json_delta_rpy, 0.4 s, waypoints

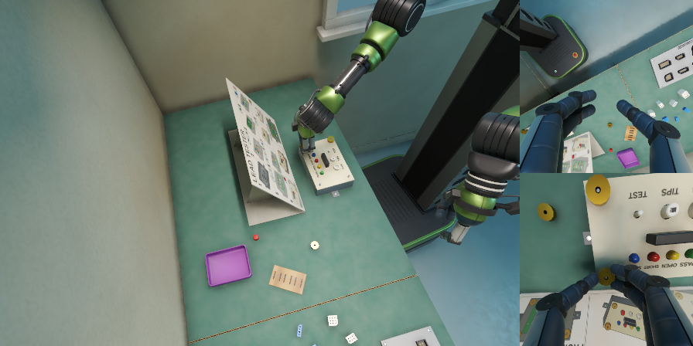R 495 -134 64, 1 0 -100, 12 99 0, 14, tips 0 -19 144, 12 14 146, -12 12 146. L 389 329 268, 0 0 -100, 65 76 1, 29, tips 0 23 145, 12 -22 147, -12 -23 147. Base. Camera 810 423 926, -13 -51 -85, -92 38 -9

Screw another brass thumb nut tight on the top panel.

{"right": {"position": {"x": -0.1, "y": 0.0, "z": 1.2}, "rotation": {"roll": -0.1, "pitch": 0.4, "yaw": -59.7}, "grip": 0.00, "thumb": {"thumb_x": 0.0, "thumb_y": 16.9, "thumb_z": -6.9}, "index": {"index_x": 0.0, "index_y": -13.1, "index_z": -5.9}, "middle": {"middle_x": 0.0, "middle_y": -12.0, "middle_z": -4.9}}, "left": {"position": {"x": -0.3, "y": 0.0, "z": 0.1}, "thumb": {"thumb_x": 0.0, "thumb_y": 0.1, "thumb_z": 0.0}, "index": {"index_x": 0.0, "index_y": -0.1, "index_z": 0.0}, "middle": {"middle_x": 0.0, "middle_y": 0.3, "middle_z": -0.1}}}
